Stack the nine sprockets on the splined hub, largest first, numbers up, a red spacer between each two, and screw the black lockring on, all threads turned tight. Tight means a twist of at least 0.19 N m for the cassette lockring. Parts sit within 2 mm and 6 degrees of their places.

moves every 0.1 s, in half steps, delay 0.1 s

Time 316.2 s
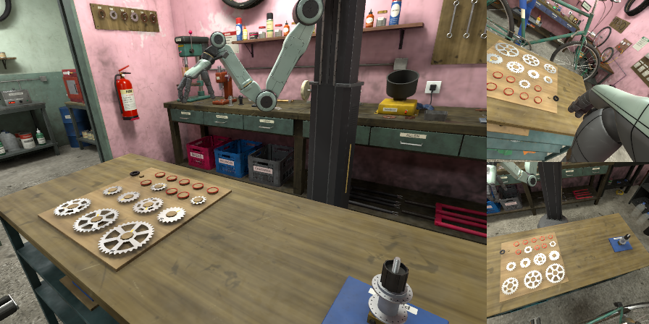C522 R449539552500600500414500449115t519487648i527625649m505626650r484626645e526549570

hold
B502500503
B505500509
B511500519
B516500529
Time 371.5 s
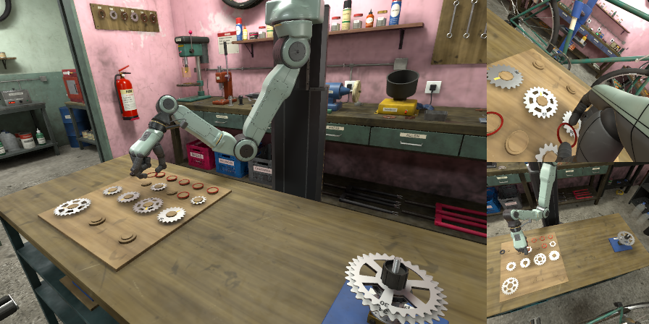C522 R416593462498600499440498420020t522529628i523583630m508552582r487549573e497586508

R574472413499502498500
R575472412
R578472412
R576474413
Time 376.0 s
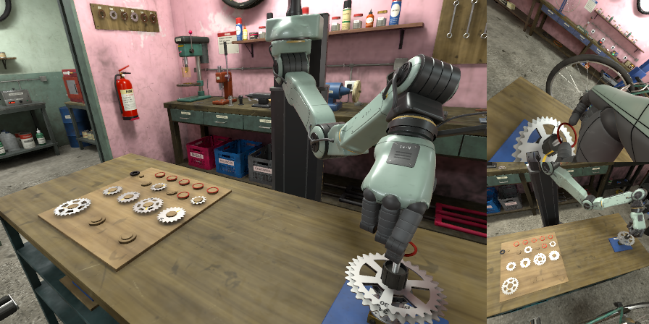C522 R556569329499600498436497423020t522529628i523583630m508552582r487549573e561559429

hold
hold
hold
hold
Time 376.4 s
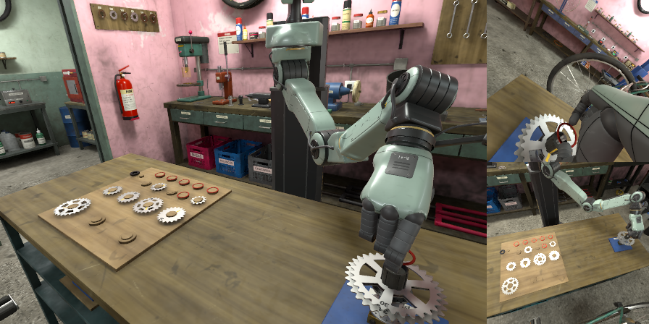C522 R556573329499600498436497423020t522529628i523583630m508552582r487549573e561563428

hold
R500506500502500499500
R498512501505500497500
R497518499507500495500
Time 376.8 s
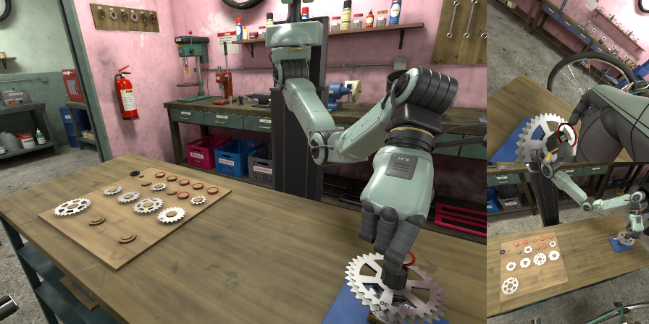C522 R556574329499600499436498423020t522529628i523583630m508552582r487549573e561563428

R498524497508502494500
R499522498508502494500
R498514501505500497500
R498508501
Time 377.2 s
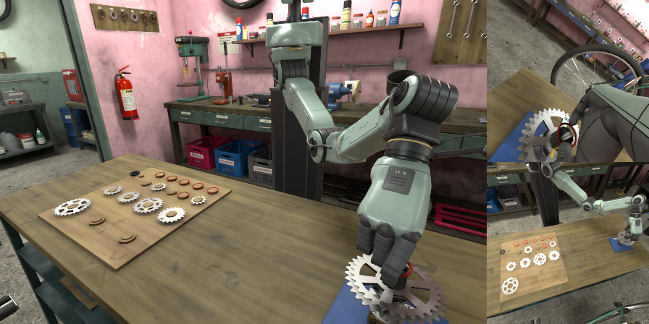C522 R556578329503600504436505423020t522529628i523583630m508552582r487549573e559561427

R501504502502500499500
R502502503
R502502503
R502502503495500503500
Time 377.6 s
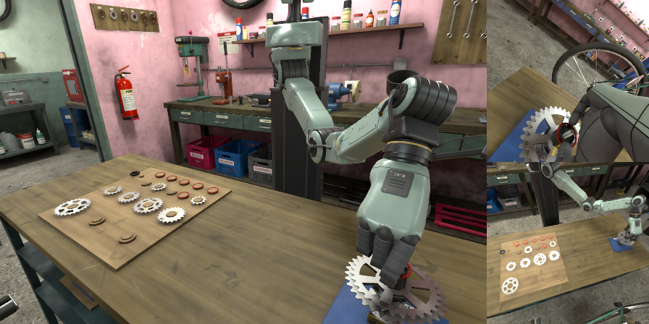C522 R556579330504600505436507423020t522529628i523583630m508552582r487549573e559561427

R502502503492500506500
R502502503491500508500t500502500i501494498m500501498r500501498
R501502502493500507500
R500502500495500503500t500503499i501492497m500501497r500501497
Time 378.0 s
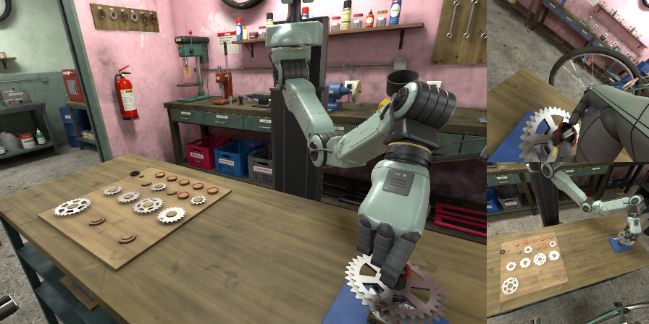C522 R556580330499600500436499423020t523529628i523583631m508553581r487550572e560565429

R500502500
R500502500t500504499m500500497r500501497
hold
hold
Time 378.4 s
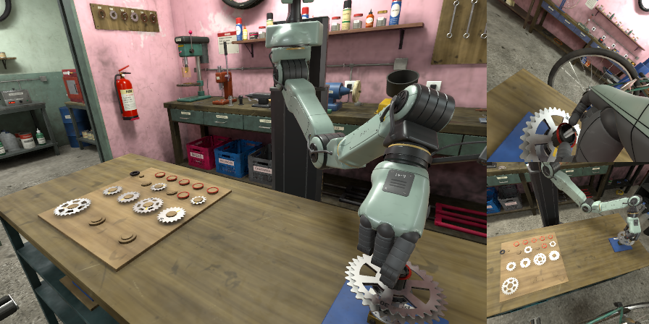C522 R556580330498600498436498423020t523529629i523583630m508554577r487551568e561566430

hold
R500504500
R500508500
R500514500
R500516500
